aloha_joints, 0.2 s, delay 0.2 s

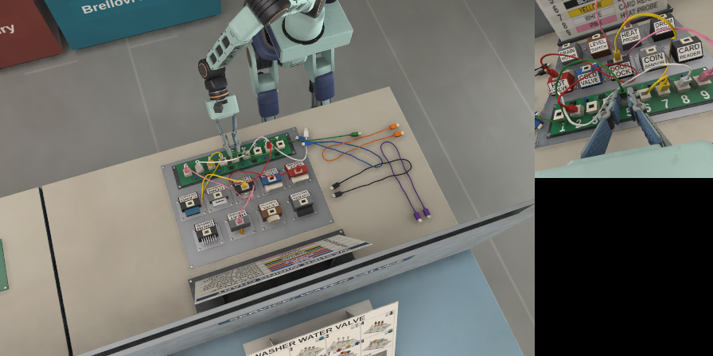R joints 46 44 -31 125 101 64 23, 350 -368 67, 75 -2 -66, -1 -100 1, 15. Torso joints 390. Base. Camera 1022 -540 1550, -33 15 -93, 34 94 3
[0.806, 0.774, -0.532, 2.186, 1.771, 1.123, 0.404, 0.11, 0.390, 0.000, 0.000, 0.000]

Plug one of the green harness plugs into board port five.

[0.808, 0.780, -0.532, 2.186, 1.767, 1.120, 0.409, 0.00, 0.390, 0.000, 0.000, 0.000]
